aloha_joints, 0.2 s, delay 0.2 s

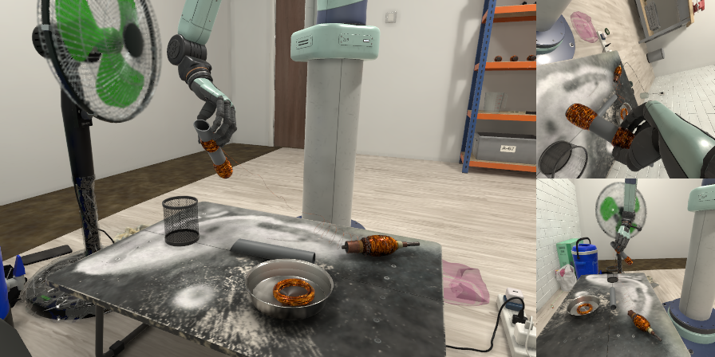R joints 65 80 -22 89 -95 -64 -32, 200 -430 502, 35 -33 -88, 58 81 -8, 33, tips 17 22 125, 21 71 126, 3 71 126, -12 65 122, -27 64 110. Camera 989 -577 622, -91 33 -26, 34 94 1
[1.140, 1.401, -0.388, 1.552, -1.655, -1.117, -0.560, 0.35, 0.017, 0.022, 0.125, 0.021, 0.071, 0.126, 0.003, 0.071, 0.126, -0.012, 0.065, 0.122, -0.027, 0.064, 0.110]

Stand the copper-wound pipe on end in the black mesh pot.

[1.318, 1.433, -0.303, 1.529, -1.530, -1.233, -0.919, 0.19, 0.018, 0.056, 0.114, 0.020, 0.051, 0.120, 0.004, 0.059, 0.122, -0.012, 0.061, 0.120, -0.027, 0.064, 0.109]
